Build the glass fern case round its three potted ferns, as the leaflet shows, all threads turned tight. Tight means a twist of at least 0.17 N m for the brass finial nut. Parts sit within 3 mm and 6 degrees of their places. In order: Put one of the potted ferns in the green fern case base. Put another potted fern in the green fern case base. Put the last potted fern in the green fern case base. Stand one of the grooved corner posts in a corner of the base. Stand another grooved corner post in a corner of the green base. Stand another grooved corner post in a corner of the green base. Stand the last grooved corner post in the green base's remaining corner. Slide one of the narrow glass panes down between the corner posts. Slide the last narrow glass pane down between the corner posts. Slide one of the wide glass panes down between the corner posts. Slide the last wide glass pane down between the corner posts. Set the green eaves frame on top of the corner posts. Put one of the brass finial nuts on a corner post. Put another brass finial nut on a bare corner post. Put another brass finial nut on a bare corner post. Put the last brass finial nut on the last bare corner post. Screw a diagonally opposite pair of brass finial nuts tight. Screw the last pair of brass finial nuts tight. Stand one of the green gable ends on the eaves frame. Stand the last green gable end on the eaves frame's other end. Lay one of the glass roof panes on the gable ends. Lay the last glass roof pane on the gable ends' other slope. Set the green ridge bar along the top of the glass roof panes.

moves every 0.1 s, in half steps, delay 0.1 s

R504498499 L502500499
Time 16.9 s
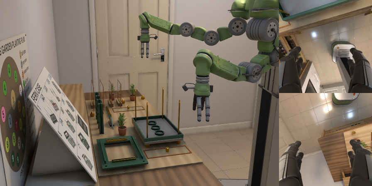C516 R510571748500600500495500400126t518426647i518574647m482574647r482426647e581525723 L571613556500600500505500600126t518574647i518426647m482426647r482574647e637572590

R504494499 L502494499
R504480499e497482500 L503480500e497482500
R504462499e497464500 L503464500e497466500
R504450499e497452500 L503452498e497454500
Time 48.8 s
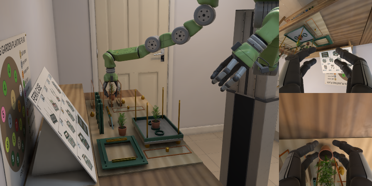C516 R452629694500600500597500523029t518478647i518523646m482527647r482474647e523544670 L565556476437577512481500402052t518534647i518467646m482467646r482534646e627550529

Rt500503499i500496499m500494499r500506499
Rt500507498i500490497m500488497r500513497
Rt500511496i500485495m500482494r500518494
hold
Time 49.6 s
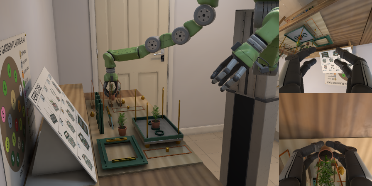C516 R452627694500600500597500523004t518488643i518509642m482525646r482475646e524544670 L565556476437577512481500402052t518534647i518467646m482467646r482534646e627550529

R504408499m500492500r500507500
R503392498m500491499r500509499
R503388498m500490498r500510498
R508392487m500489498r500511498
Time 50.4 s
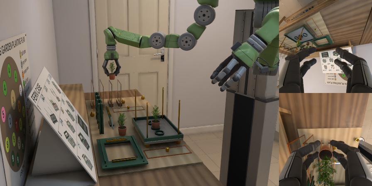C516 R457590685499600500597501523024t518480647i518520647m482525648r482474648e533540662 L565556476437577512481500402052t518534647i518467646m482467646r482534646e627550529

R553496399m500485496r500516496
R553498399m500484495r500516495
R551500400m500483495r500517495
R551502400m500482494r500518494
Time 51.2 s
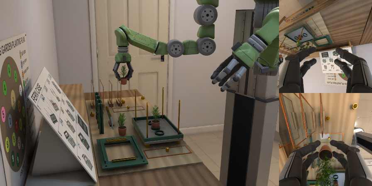C516 R477590644499600501597501523024t518480647i518520647m482525648r482475648e552548646 L565556476437577512481500402052t518534647i518467646m482467646r482534646e627550528

R551504400m500479492r500522492
R550512401m500478492r500523492
R549520404r500523491
R548528405m500477491r500524491
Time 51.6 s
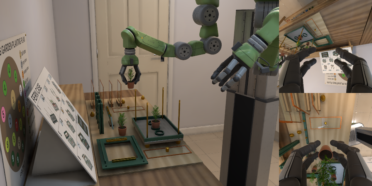C516 R489592620499600501597501523024t518480647i518520647m482525647r482475648e561552638 L566556475437577512481500402052t518534647i518467646m482467646r482534646e627550528

R547536408m500476491
R548542409m500475491r500525491
R547544410m500474490r500526490
R545544412m500473490
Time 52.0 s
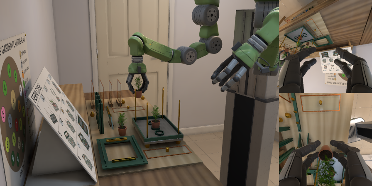C516 R499600599500600501597500523024t518480647i518520647m482525647r482476647e565559632 L565556475437577512481500402052t518534647i518467646m482467646r482534646e627550528

R546544413r500527489
R544542417m500472489
R540538422m500471489r500528489
R534532434m500470488r500528488
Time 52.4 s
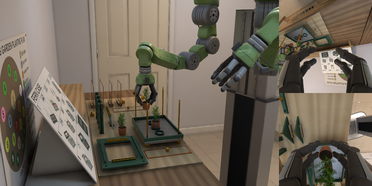C516 R508610580500600501597500523024t518480647i518520647m482525647r482476647e567564626 L565556475437577512481500402052t518534647i518467646m482467646r482534646e627550529

R528526446r500529488
R521524463m500469488r500530488
R512524482m500468487r500530487
R505518494r500531487
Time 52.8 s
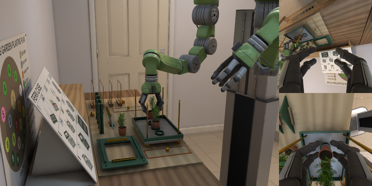C516 R513615570500600501597500523024t518480647i518520647m482525647r482476647e567566623 L566556475437577512481500402052t518534647i518467646m482467646r482534646e627550529

Rm500467486
Rm500466486r500532486
R501498504m500466485
Rm500465485r500533485
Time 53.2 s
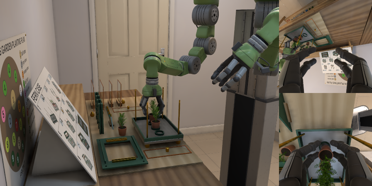C516 R514618569500600500597500523024t518480647i518520647m482525647r482476647e568567623 L566556475437577512481500402052t518534647i518467646m482467646r482534646e627550528

Rm500464485
Rm500464484r500534485
Rm500463484r500535484
Rm500463483
Rm500462483r500536483
Rm500461482
R499498506r500537483
Rr500537482
Rr500538482
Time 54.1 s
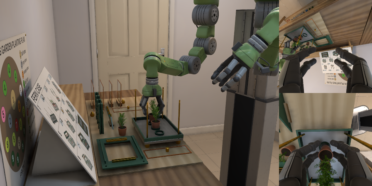C516 R514618569500600500597500523024t518480647i518520647m482525647r482476647e568567623 L566556475437576512481500402052t518534647i518467646m482467646r482534646e627550528

Rr500538481
Rm500461481r500539481
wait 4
R500502503
hold
R498504501
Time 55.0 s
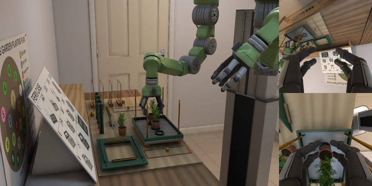C516 R514618569500600500597500523024t518480647i518520647m482525647r482476647e568568623 L566556475437576512481500402052t518534647i518467646m482467646r482534646e627550528

R497504502499500498500
R500506503
R500510503
R501512502
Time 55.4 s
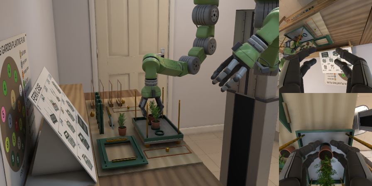C516 R513620569501600500597499523024t518480647i518520647m482525647r482476647e567568623 L565556475437577512481500402052t518534647i518467646m482467646r482534646e627550528

R502510503
hold
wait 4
Rt500494500i500506500m500466483r500534483
Rt500488500i500512500m500472486r500528486
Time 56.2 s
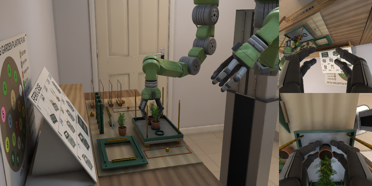C516 R513621569501600500597499523025t518480647i518520647m482525647r482476647e567569623 L566556475437576512481500402052t518534647i518467646m482467646r482534646e627550528

Rt500488500i500513500m500476488r500524488
R501500502t500492500m500477489r500522489
Ri500504500m500479490r500521490
Rm500481491r500519491
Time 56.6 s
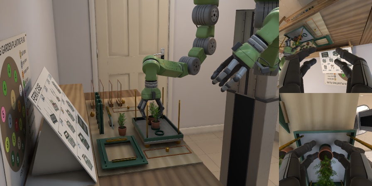C516 R513622569501600500597499523050t518467647i518533647m482524645r482475645e567569623 L565556475437577512481500402052t518534647i518467646m482467646r482534646e627550528

Rm500482493r500518493
Rm500484494r500516494
Rm500486495r500515495
Rm500487496r500513496
Rm500489497r500512497
Rm500490498r500510498
Rm500492499r500509499
Rm500493499r500507499
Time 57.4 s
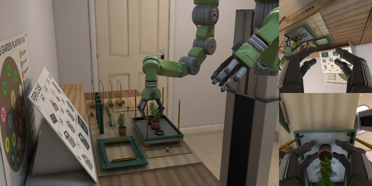C516 R513622569501600500597499523051t518466647i518534647m482526645r482475645e567569623 L566556475437576512481500402052t518534647i518467646m482467646r482534646e627550528

Rm500495500r500506500
Rm500496500r500504500
Rm500498500r500503500
Rm500499500r500501500
Rm500501500r500500499
Rm500502500r500498500
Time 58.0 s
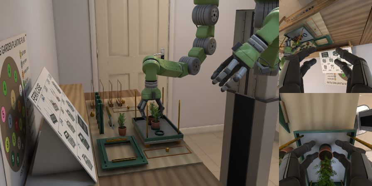C516 R513622569501600500597499523051t518466647i518534647m482527646r482473646e567569623 L566556475437576512481500402052t518534647i518467646m482467646r482534646e627550528

R501488504m500503500r500497500
R500466503m500504501r500496501
R501442502m500505501r500495501
R502420503r500495501
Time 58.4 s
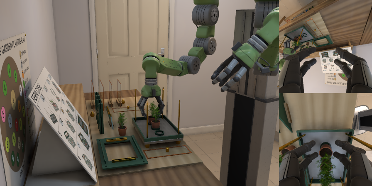C516 R513615569500600500597500523051t518466647i518534647m482531647r482469646e567566623 L565556475437577512481500402052t518534647i518467646m482467646r482534646e627550528

R494410499m500503500
R483412493
R460434482
R431468468
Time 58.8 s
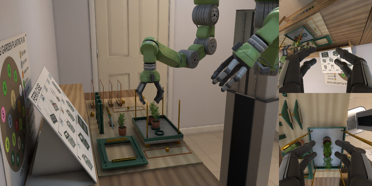C516 R509597567500600500597500523051t518466647i518534647m482534647r482466647e562557618 L566556475437576512481500402052t518534647i518467646m482467646r482534646e627550528

R415494460
R411506458
R416512461e438462458
R427516466
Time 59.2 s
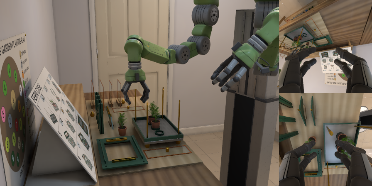C516 R490598558502600501597498523051t518466647i518534647m482534647r482466647e547549608 L565557475437577512481500402052t518534647i518467646m482467646r482534646e627550529

R443518472
R455518478
R468520486
R481522494
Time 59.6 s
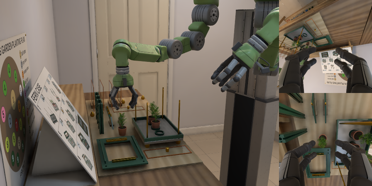C516 R480602552502600501597498523051t518466647i518534647m482534647r482466647e538542602 L566556475437576512481500402052t518534647i518467646m482467646r482534646e628550529

R493518500
hold
R501500502
hold
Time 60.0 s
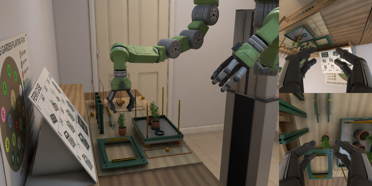C516 R478605552501600500597499523051t518466647i518534647m482534647r482466647e537543601 L565556475437577512481500402052t518534647i518467646m482467646r482534646e627550529

hold
hold
R502518503
R502538503
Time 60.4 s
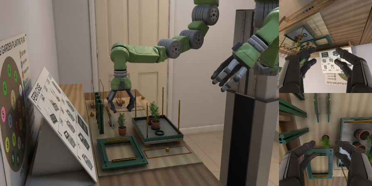C516 R478605551501600500597500523051t518466647i518534647m482534647r482466647e537543601 L566556475437576512481500402052t518534647i518467646m482467646r482534646e627550529

R502550503
R502552503500500503500
R502554503
R502552503
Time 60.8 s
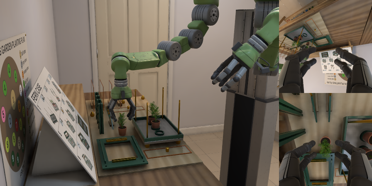C516 R479617551500600501597500523051t518466647i518534647m482534647r482466647e537545601 L565556475437577512481500402052t518534647i518467646m482467646r482534646e627550529

R502550503
R502544503
R502534503
R500524503
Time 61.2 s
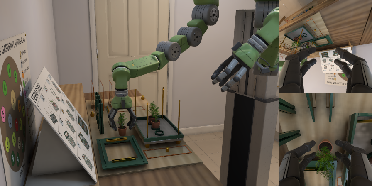C516 R479628551500600500597500523051t518466647i518534647m482534647r482466647e536545600 L566556475437576512481500402052t518534647i518467646m482467646r482534646e627550529

hold
R502500503
hold
hold
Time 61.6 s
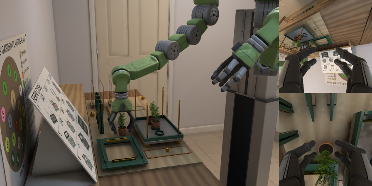C516 R479630551500600500597500523051t518466647i518534647m482534647r482466647e535544599 L565556475437576512481500402052t518534647i518467646m482467646r482534646e627550529

hold
hold
R503496505
hold
hold
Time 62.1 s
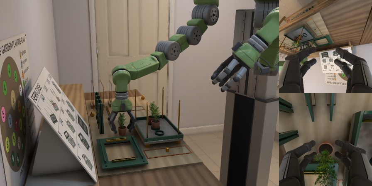C516 R479630551500600500597500523051t518466647i518534647m482534647r482466647e536545599 L565556475437577512481500402052t518534647i518467646m482467646r482534646e627550529

hold
Rt500506500i500494500m500494500r500506500
Rt500512500i500489500m500489500r500512500
Rt500512500i500488500m500488500r500512500
Rt500513500i500488500m500488500r500513500
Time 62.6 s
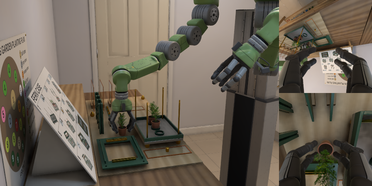C516 R479630551500600500597500523036t518475647i518527647m482527647r482474647e536545599 L566556475437576512481500402052t518534647i518467646m482467646r482534646e627550529

Rt500506500i500489500m500489500r500506500
Rt500501500i500498500m500495500r500506500
Rt500504499i500497499m500497499r500504499
Rt500509497i500491496m500493497r500511496
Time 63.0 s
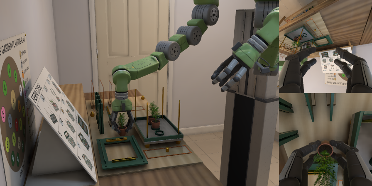C516 R479630551500600500597500523022t518481647i518519647m482518647r482481647e536545599 L566556475437576512481500402052t518534647i518467646m482467646r482534646e627550529

Rt500511496i500488495m500489495r500513495
hold
R505484504t500508497r500510496
R511462502
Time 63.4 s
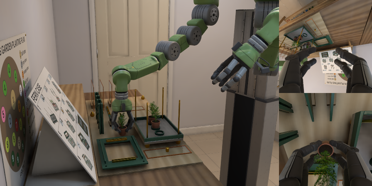C516 R479629551500600500597500523018t519483646i518518646m482517646r482484646e536546600 L565556475437577512481500402052t518534647i518467646m482467646r482534646e627550529

R533444494
R563436482t499509497i500487496m500488496r500511496
R582438467t499510496i500485495m500487495r500513495
R583446448t499512495i500484494m500485494r500515494
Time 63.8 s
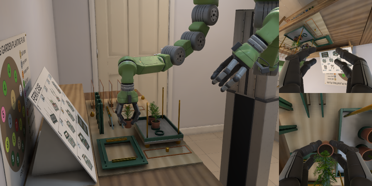C516 R490616547499600499597501523018t519483646i518518646m482517646r482484646e546552602 L566556475437577512481500402052t518534647i518467646m482467646r482534646e627550529

R580464433
R579482424
R581494445t500511496m500485495
R584496487t500509497i500487495m500488496r500511496
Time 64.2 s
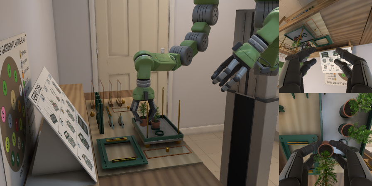C516 R507611532499600500597501523018t519484646i518518646m482517646r482484646e553551595 L565556475437577512481500402052t518534647i518467646m482467646r482534646e627550529

R580506517499500498500t500511496i500485494m500486495r500513495
R565516525i500484494r500514495
R539524521
R518526512
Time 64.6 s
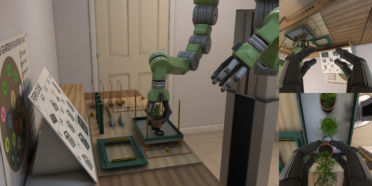C516 R521615536499600500597501523018t519484646i518518646m482517646r482484646e562560601 L566556476437576512481500402052t518534647i518467646m482467646r482534646e627550529

R504522502
R500510500t499509496i500487495m500488496r500512496
Rt499508497i500489496m500491497r500509497
hold
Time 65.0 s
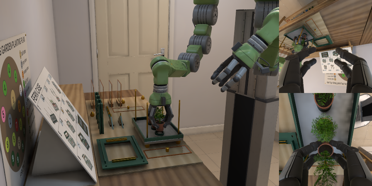C516 R521618535500600500597500523018t519484646i518518646m482517646r482484646e563561601 L565557475437577512481500402052t518534647i518467646m482467646r482534646e627550529

hold
hold
hold
hold
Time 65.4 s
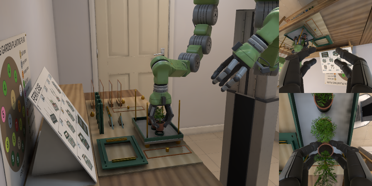C516 R521618536500600500597500523018t519484646i518518646m482517646r482484646e563561601 L566556475437576512481500402052t518534647i518467646m482467646r482534646e627550529

hold
hold
hold
R501498502
hold
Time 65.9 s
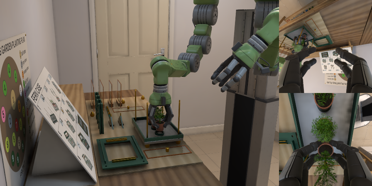C516 R521618536500600500597500523018t519484646i518518646m482517646r482484646e563561601 L565556475437577512481500402052t518534647i518467646m482467646r482534646e627550529

hold
R500498503
hold
hold
hold
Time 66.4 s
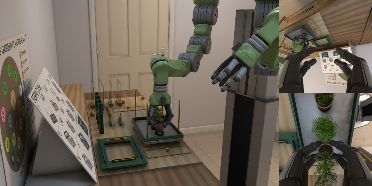C516 R521618535500600500597500523018t519484646i518518646m482517646r482484646e562560601 L565556475437577512481500402052t518534647i518467646m482467646r482534646e627550529

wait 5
R500502503
R501506504
R501506504
R501506504
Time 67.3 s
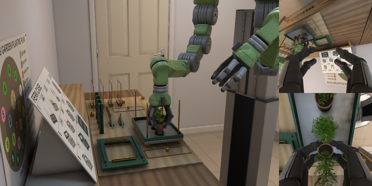C516 R521619536500600500597500523018t519484646i518518646m482517646r482484646e562561601 L566556475437576512481500402052t518534647i518467646m482467646r482534646e627550529

R500506503
R501510502
R502512503
R502510503
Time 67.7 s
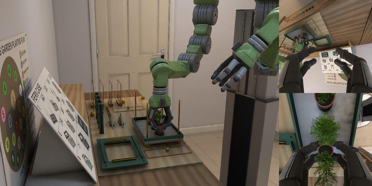C516 R521621536500600500597500523018t519484646i518518646m482517646r482484646e562561601 L566556475437576512481500402052t518534647i518467646m482467646r482534646e627550529

R500506503
hold
Ri501489496m501490497r501509497
hold
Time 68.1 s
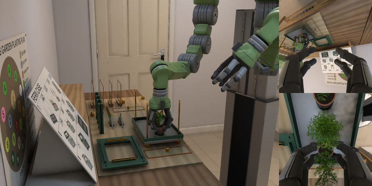C516 R521622535500600500597500523018t519484646i518518646m482518646r482484646e562561601 L566556475437576512481500402052t518534647i518467646m482467646r482534646e627550529

R502500503t499506498i501492498m501492498r501507498
Rt500502499i500497499m500497499r500502499
Rt500499500i500501500m500501500r500499500
Rt500499500i500501500r500499500
Rt500498500i500502500m500502500r500499500
Rt500498500i500502500m500502500r500498500
Rt500494500i500506500m500506500r500493500
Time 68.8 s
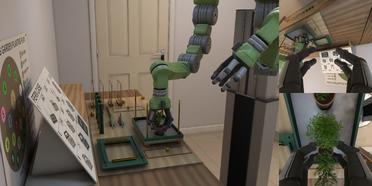C516 R521622536500600500597500523024t519481647i518521646m482520646r482481646e562562601 L566556475437576512481500402052t518534647i518467646m482467646r482534646e627550529

Rt500489500i500511500m500511500r500487500
Ri500508500m500509500r500489500
Rt500495500r500494500
hold
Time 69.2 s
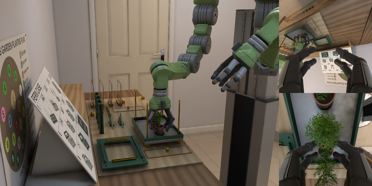C516 R521622536500600500597500523043t519470647i518529647m482529646r482470647e562562601 L566556475437576512481500402052t518534647i518467646m482467646r482534646e627550529

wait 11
R501494504
R501476504
R500452503
R501424502
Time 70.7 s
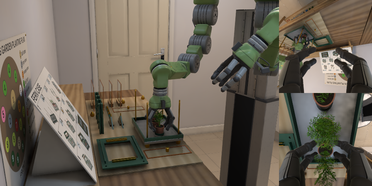C516 R521619536500600500597500523043t519470647i518530646m482530646r482470647e562561601 L565556475437576512481500402052t518534647i518467646m482467646r482534646e627550529

R498408504
R486408508501504502500
R466420512500510503500
R438448520497526507500
